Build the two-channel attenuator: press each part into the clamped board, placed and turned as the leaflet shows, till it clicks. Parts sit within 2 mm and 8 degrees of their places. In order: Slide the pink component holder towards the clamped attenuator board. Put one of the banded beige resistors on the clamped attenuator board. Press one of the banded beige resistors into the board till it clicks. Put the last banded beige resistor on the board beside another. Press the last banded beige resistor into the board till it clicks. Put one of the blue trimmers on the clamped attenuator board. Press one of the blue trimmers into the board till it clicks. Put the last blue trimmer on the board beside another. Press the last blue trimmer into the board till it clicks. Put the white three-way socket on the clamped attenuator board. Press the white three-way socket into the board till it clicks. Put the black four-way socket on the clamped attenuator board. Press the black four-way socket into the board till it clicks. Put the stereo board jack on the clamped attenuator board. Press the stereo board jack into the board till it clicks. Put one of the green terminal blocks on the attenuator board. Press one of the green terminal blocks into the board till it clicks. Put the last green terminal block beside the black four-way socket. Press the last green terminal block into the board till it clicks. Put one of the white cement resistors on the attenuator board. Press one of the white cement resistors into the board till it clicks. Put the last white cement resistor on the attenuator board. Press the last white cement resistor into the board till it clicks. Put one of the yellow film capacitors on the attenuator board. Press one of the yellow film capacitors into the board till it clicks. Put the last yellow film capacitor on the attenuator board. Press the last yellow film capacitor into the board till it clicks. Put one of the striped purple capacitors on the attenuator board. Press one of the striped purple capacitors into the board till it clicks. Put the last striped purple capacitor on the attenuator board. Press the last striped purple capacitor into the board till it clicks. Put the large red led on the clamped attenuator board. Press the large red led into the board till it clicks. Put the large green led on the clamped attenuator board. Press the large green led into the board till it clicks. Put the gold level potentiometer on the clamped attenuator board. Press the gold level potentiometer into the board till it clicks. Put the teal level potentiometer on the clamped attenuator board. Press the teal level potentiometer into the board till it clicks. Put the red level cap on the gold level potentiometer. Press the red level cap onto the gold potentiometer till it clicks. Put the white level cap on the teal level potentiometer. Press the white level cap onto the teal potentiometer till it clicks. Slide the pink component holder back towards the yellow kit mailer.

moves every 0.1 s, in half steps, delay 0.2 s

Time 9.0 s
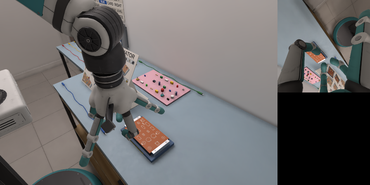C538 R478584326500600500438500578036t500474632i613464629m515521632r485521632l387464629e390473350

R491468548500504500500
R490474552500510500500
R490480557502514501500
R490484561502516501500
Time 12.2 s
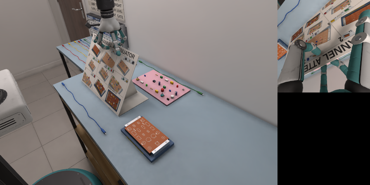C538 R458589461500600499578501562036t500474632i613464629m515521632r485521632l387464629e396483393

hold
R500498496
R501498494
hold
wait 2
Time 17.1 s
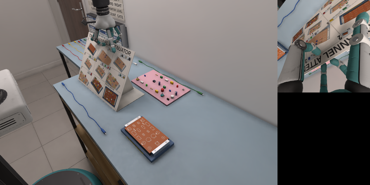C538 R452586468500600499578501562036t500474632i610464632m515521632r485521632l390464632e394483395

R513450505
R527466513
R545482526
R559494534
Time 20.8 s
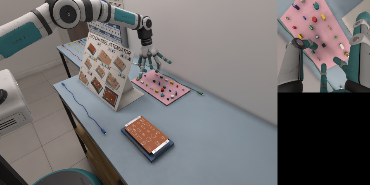C538 R507630467514597482440523576109t500436646i611464631m536550647r464550647l389464631e427534414

Rm517522484r483523484
Rt500490492
Rm502503497r498503497
hold
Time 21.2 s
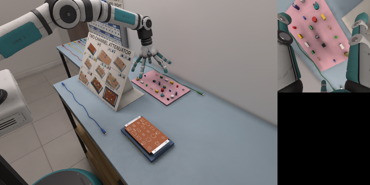C538 R507630467514597482440523576158t500385629i609465633m569594630r431595629l391465633e427534414

hold
R498508499
R498518499
R499530502502502501500
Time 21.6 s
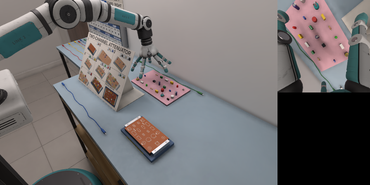C538 R507630468514597482440523576158t500383627i609465633m569595629r430596629l391465633e427534414

R499536502
R499540502
R499538502
R498532499
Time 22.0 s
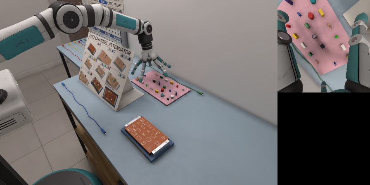C538 R507638468513597482440522577158t500383627i609465633m569595629r430596629l391465633e428540415

R498524496
R499514497
R500508496
R500502496
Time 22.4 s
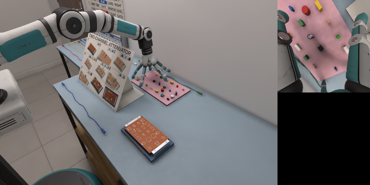C538 R507644469513597482440522577158t500383627i609465633m569595629r430596629l391465633e429544416

R503498495
R505498491
R505498487
R508498486
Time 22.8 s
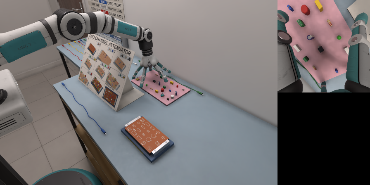C538 R508645468513597482440522577158t500383627i609465633m569595629r430596628l391465633e429545416

R510498483
hold
hold
Rm501499500r500498501
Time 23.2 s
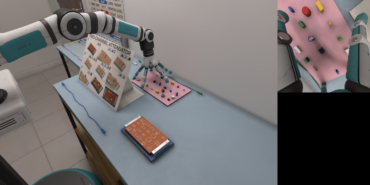C538 R509645466513598482440522577158t500383627i609465633m569596628r431597628l391465633e430544415

hold
R501498494
R507498488
R511498481r499499500
R514498476
R516498472
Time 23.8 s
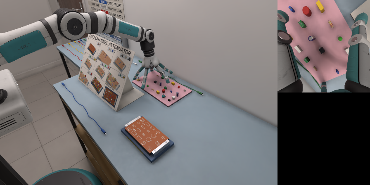C538 R510645465513598482440522577158t500383627i609465633m569596629r431595629l391465633e430544414

R520500465
R523500460r499499500
R524498458
R526498459
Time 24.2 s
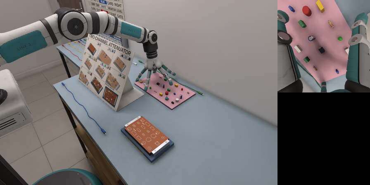C538 R514645459513598483440522577158t500383627i609465633m569596628r431595629l391465633e433543411

R527498458r499500500
R527498458
R527498458r499500500
R527498458
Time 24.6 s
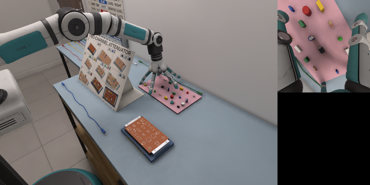C538 R520645451513598483440522577158t500383627i609465633m569596628r430596628l391465633e435543407

R527498458r500498501
R527498458
R526498459
R526498459m502499500
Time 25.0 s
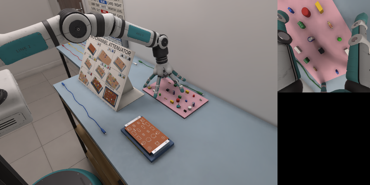C538 R526645442513598482440522577158t500383627i609465633m569596629r430597628l391465633e438543403

R524498463r500498501
R519498467
R515498474r500498501
R511498481m500498501
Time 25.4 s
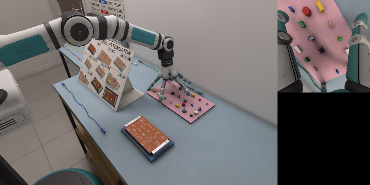C538 R531645435513598482440522577158t500383627i609465633m571596628r430596629l391465633e440544400

R505498487
Rm499498501
hold
Rm499499501
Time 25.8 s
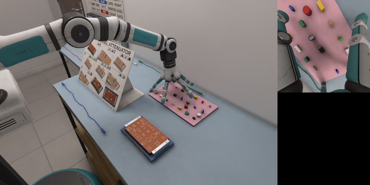C538 R532645433513598483440522577158t500383627i609465633m570595629r431595629l391465633e441545399

Rr500500499
hold
R503500490r500501499
R506500482
R506498473r498502498
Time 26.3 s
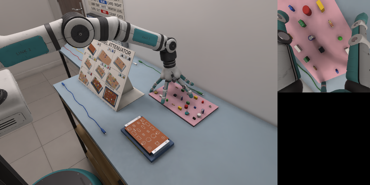C538 R533645433513598483440522577158t500383627i609465633m569595629r432594630l391465633e441545398

R508498470m501500500
R508498466r499502499
R510500462
R511498460m500498501r500499501
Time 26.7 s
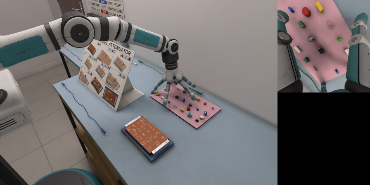C538 R535645427513598483440522577158t500383627i609465633m570597628r429598627l391465633e442543396

R511498460m499498502r501497502
R511498458m499497502r501496503
R512498459r501495503
R512498459
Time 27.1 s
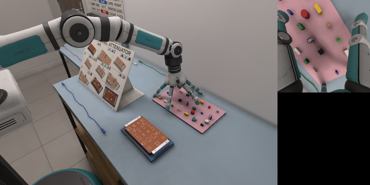C538 R537645419513598483440522577158t500383627i609465633m570596628r430598627l391465633e444542392

R511498458r501496502
R510498459
R509500464m500501499r500499500
R509500468m501502499r500501499
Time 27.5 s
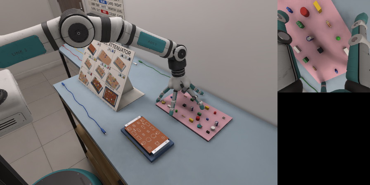C538 R540645411513598483440522577158t500383627i609465633m569594630r431593630l391465633e445540388

R506500473r499501499
R505498480r499501499
R502498485r499501499
R496494495
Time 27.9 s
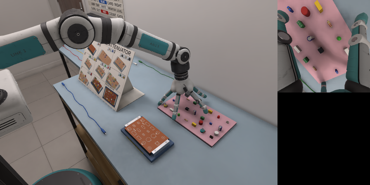C538 R542645405513598483440522577158t500383627i609465633m570596628r431595629l391465633e446540385

R493486505
R492470507
R495456504
R497444501
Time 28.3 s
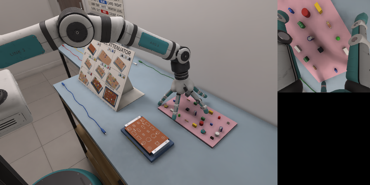C538 R541642405513598482440522577158t500383627i609465633m570596629r430596629l391465633e445537386

R498442499
R498450499
R498466499
R498482499
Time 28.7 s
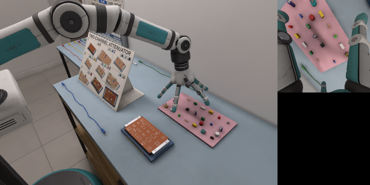C538 R541631406514597482440522577158t500383627i609465633m570596629r430595629l391465633e444530385

hold
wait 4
R496498500
hold
hold
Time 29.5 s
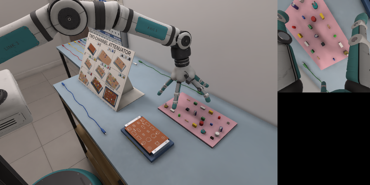C538 R541629406513598482440522577158t500383627i609465633m570596629r430595629l391465633e443529385

hold
Rt500501501m499498501r501499501
Rt500507506m495493506r505494506
Rt500517514m489486513r511486513
Rt500523517m486481515r514481516
Rt500520514i502499498m487483513r513482513l498499498
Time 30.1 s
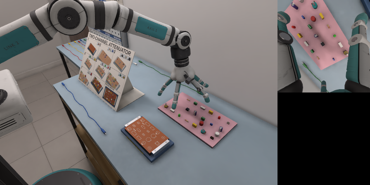C538 R541629406513598482440522577158t500390633i609465633m566590634r434590634l391465633e443529385

Rt500512507
Rr504494503
hold
Ri504499496l496499496
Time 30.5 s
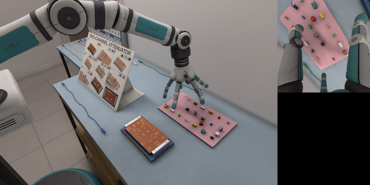C538 R541629406513598482440522577158t500410647i608465633m553574647r447573646l392465633e443529385

R499496495500506500500t500504500i505499496m498497500r502497500l495499496
R498492483502516501500t500507500m496494500r504494500
R498492476503528502500t500510500m494492500r506492500
R498494476506540501500t500510500m494492499r506491500
